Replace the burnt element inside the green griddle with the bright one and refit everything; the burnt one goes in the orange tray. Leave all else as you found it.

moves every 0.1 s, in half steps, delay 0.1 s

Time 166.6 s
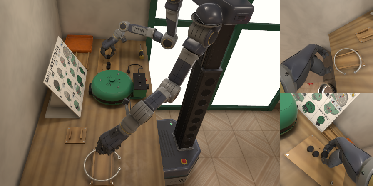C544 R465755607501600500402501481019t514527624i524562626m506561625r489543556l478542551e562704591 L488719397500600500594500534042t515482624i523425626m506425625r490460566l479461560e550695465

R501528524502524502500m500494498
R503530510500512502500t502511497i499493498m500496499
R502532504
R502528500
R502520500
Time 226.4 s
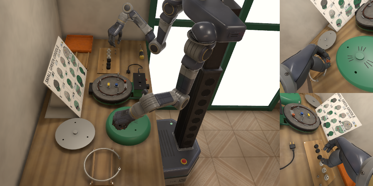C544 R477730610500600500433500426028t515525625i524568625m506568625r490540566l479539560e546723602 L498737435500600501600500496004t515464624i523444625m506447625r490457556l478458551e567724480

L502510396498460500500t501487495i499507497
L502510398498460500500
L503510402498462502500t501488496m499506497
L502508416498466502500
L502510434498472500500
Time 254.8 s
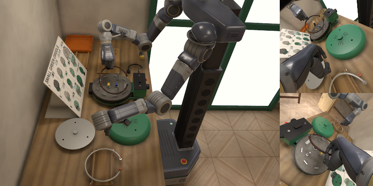C544 R475727542500600500525500403000t516538605i519554608m506545562r489542556l478542551e523716596 L482741438500600500502500400006t517469607i518437608m506457574r490460566l478461560e540703452

R502422500e454468515
R500422504e449462524
R501426506498504500500e452460531
R503432510500508500500e460460536
R501448522500516500500t505520487e477470540
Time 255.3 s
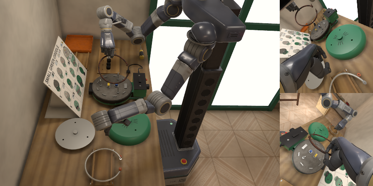C544 R475706543500600500523500403000t516538605i519554608m506545562r489542556l478542551e511707601 L482741438500600501502501400006t517469607i518437608m506457574r490460566l478461560e540703452

R500472538498526500500e501490546
R500492552498536500500e522504553
R501502564500546498500e537510561 L502498502
R500506572500552500500e547512566
R502506575498552500500e552514558
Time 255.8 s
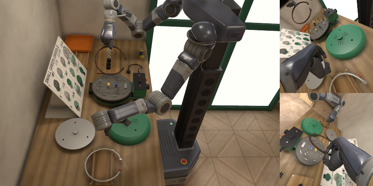C544 R474702556500600500490500400000t517538605i519554608m506545562r489542556l478542551e513704615 L482741438500600501502501400006t517469607i518437608m506457574r490460566l478461560e540703452

R502506575498552500500e554518538
R500506572500554500500
R500506572500554500500
R500506572500554500500t505520488i506477478
R494508574502552500500
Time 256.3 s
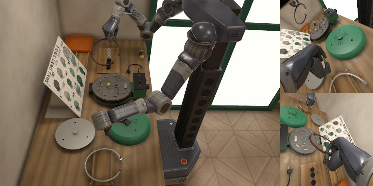C544 R474704578500600499437499422000t517538605i519554608m506545562r489542556l478542551e531712624 L482741438500600500502500400006t517469607i518437608m506457574r490460566l478461560e540703452

R486508573502552500500
R478508572500550500500
R468510571500548500500
R456512567500546500500
R448514565502544500500e497494510
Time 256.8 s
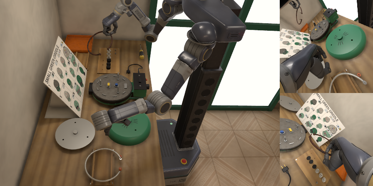C544 R466707598501600499408500460000t517538605i519554608m506545562r489542556l478542551e537714624 L482741438500600500502500400006t517469607i518437608m506457574r490460566l478461560e540703452

R442514564502542500500e490490513
R439514561500540502500e485490510
R437514559502540502500
R437514561502540502500
R435514561502540502500t505520489i506477477
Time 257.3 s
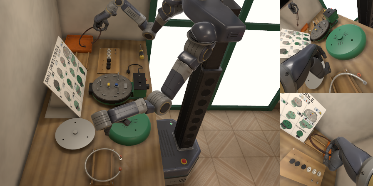C544 R448712616501600500400501499000t517538605i519554608m506545562r489542556l478542551e532711626 L482741438500600500502500400006t517469607i518437608m506457574r490460566l478461560e540703452

R435514559502540502500
R437514559500540502500
R437512559500540502500
R435512559502538502500
R435514559502538502500
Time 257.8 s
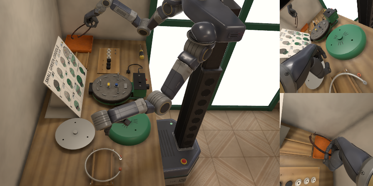C544 R432716631501600499406501533000t517538605i519553608m506545562r489542556l478542551e524706628 L482741438500600500502500400006t517469607i518437608m506457574r490460566l478461560e540703452

R437512557502540502500
R442510554502538502500
R451508543502530502500
R464506530502520502500
R480502516502512502500
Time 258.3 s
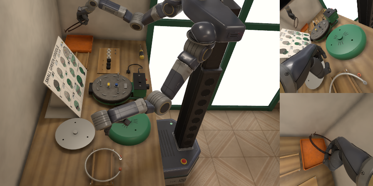C544 R415721647501600500422501563000t517538605i519553608m506545562r489542556l478542551e510695627 L482741438500600500502500400006t517469607i518437608m506457574r490460566l478461560e540703452

R493498505500506502500
hold
Rt505520490i506477476
hold
R502498498502500500500
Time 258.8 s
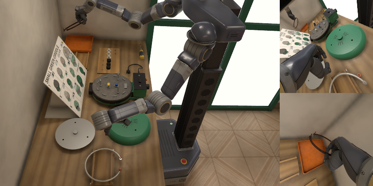C544 R414721647500600499424501565000t517538605i519553608m506545562r489542556l478542551e509694627 L482741438500600500502500400006t517469607i518437608m506457574r490460566l478461560e540703452

hold
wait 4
R504496498
hold
hold
hold
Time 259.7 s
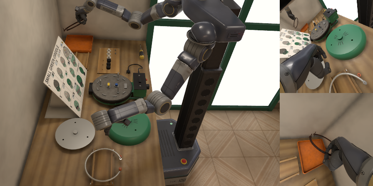C544 R414721647500600500424500565000t517538605i519553608m506545562r489542556l478542551e509694627 L482741438500600500502500400006t517469607i518437608m506457574r490460566l478461560e540703452

Rt506519491i507477475
hold
hold
hold
hold
R502512500
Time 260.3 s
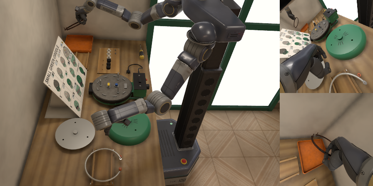C544 R414721647500600500424500565000t518538605i519553608m506545562r489542556l478542551e509694627 L482741438500600500502500400006t517469607i518437608m506457574r490460566l478461560e540703452

R502532502
R502556502500502502500
R502570504
R502576502
R502576502502502500500
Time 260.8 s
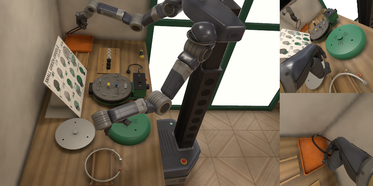C544 R414732648500600500425500566000t518538605i519553608m506545562r489542556l478542551e512698625 L482741438500600500502500400006t517469607i518437608m506457574r490460566l478461560e540703452

R502566502
R502552498
R507540495
R511534493
R515536492
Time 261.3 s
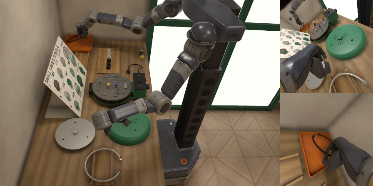C544 R414751648500600500425500566000t519537605i519553608m506545562r489542556l478542551e514702622 L482741438500600500502500400006t517469607i518437608m506457574r490460566l478461560e540703452

R515536490t503519491i507477474e510508497
R513538489e508506497
R511540491
R511538493
R509532495
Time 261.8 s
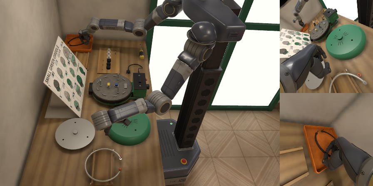C544 R417761645500600501425500566000t519537605i519553607m506545562r489542556l478542551e516704620 L482741438500600500502500400006t517469607i518437608m506457574r490460566l478461560e540703452

R506524497
R506520499
R504520498
R504520498
R502516498
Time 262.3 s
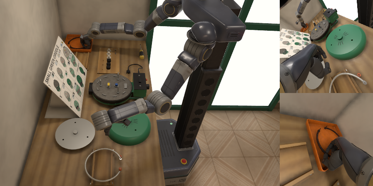C544 R418768645500600501425499566000t520537606i519553607m506545562r489542556l478542551e517705619 L482741438500600500502500400006t517469607i518437608m506457574r490460566l478461560e540703452

R502512500
R502504500
hold
hold
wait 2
R504500500498500500500t500510496i503486489 L502498500498498500500
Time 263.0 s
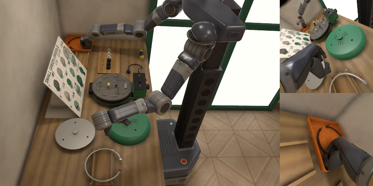C544 R418771644500600501425499566000t520537606i519553607m506545562r489542556l478542551e516705618 L482741438500600500502500400006t517469607i518437608m506457574r490460566l478461560e540703452

Rt500499500i500499500 L500498500
Rt500498500i500501500
Rt500498500i499503500
Rt500497501i499504499
Rt500495501i499508500m500499503r500499502l500499501
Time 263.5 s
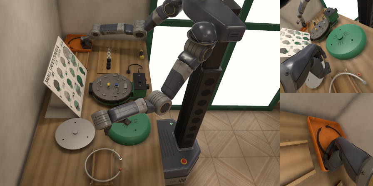C544 R419771644500600500425500566001t520534606i519555607m506545562r489542556l478542551e516705619 L482741438500600500503500400006t517469607i518437608m506457574r490460566l478461560e540703452

Rt499494502i499509501m500499506r501497503l501497503
Rt497493502i499505501r500499506l501498505
Rt497494501m500500506r500499504
Rt498499500i500501500m500499507r500500507l500500506
Rt500506498i501496499m500499504r500500504l500500503
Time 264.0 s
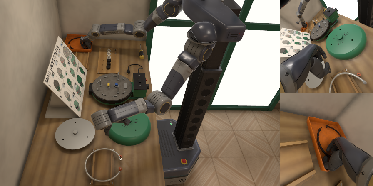C544 R418771644500600500425500566011t517528607i518563607m506544570r490540562l479539556e516705619 L482741438500600500503500400006t517469607i518437608m506457574r490460566l478461560e540703452

R502498500t502513496i502490496m500500499r500501500l500501500
R502488500t502518492i503485492m500500497r500500497l501501497
R502472500t500497502i499504502m500500502r500500501l501500501
R502456500t499494502r500500502
R502444498t499492503i498508503r500500502
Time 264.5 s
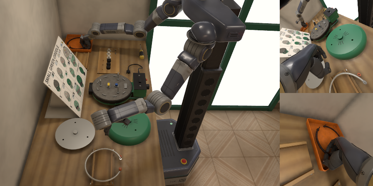C544 R419768644500600500425500566000t518536605i519559606m506543573r490540564l479539558e517706619 L481741438500600500503500400006t517469607i518437608m506457574r490460566l478461560e540703452

R505440489500496500500t500497501i499503501r500500501
R511446475500490500500l500500501
R517460458500480500500t500501500i500499500
R523470440500472500500e528520499
R531472421500466500500e533522496
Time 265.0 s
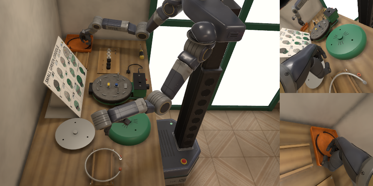C544 R422753635499600500417499555007t518531607i518563608m506543574r490540566l479539560e523710620 L482741438500600500503500400006t517469607i518437608m506457574r490460566l478461560e540703452

R537470408500460500500e533524490
R537468402500458500500e530520487
R537468402500458498500
R535468401500456498500
R535468403498456500500
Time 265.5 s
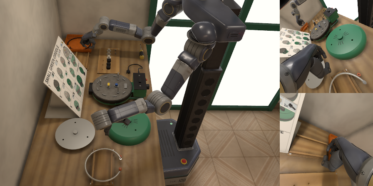C544 R431745608500600501402500518007t518531607i518563608m506543574r490540566l479539560e532715616 L482741438500600500503500400006t517469607i518437608m506457574r490460566l478461560e540703452

R537468404498456500500
R537468402498456500500
R537468402500456500500e494498501
R537468404500458498500
R537468406498458498500
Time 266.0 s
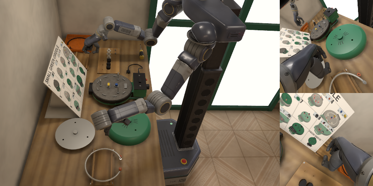C544 R440737583499600501402500480007t518531607i518563608m506543574r490540566l479539560e533717614 L482741438500600500503500400006t517469607i518437608m506457574r490460566l478461560e540703452

R535470401498456500500
R537476402498458500500
R537482402500458500500
R538488400500456500500
R538496400498456500500e465484490
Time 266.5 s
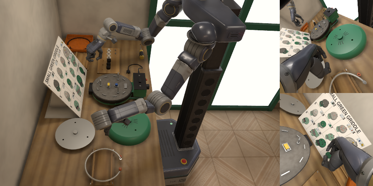C544 R450730556500600500418500442007t518531607i518563608m506543574r490540566l479539560e528715612 L482741438500600500503500400006t517469607i518437608m506457574r490460566l478461560e540703452

R538500400498458500500e463484488
R540500400498458500500e460482479
R540498400500458500500
R538498400500458500500
R538500400498458500500
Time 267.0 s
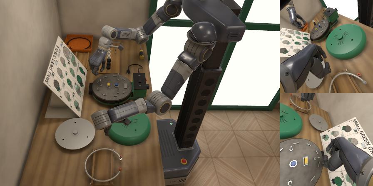C544 R462730524500600501453501412007t518531607i518563608m506543574r490540566l479539560e514709605 L482741438500600500503500400006t517469607i518437608m506457574r490460566l478461560e540703452

R540500400498458500500
R540498400498458500500
R538498400498458500500
R537498402498458500500
R537498406498458500500
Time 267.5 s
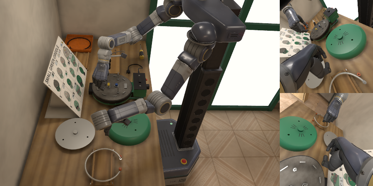C544 R472730495501600501492501400007t518531607i518563608m506543574r490540566l479539560e503700588 L482741438500600500503500400006t517469607i518437608m506457574r490460566l478461560e540703452

R531498421498466502500e477462435
R525504438498474502500
R517522460498482500500
R511538477498490500500
R505544493500494500500
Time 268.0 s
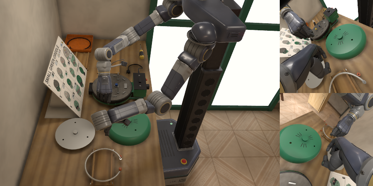C544 R478734479500600500515500401007t518531607i518563608m506543574r490540566l479539560e500694576 L482741438500600500503500400006t517469607i518437608m506457574r490460566l478461560e540703452

R502540500500498500500
R502522502
hold
hold
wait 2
R502500504
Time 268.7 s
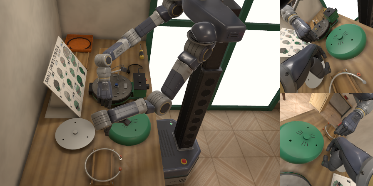C544 R478741479500600500517500401007t518531607i518563608m506543574r490540566l479539560e502696574 L482741438500600500503500400006t517469607i518437608m506457574r490460566l478461560e540703452

R501500506
L502498504
hold
hold
hold
B501503500
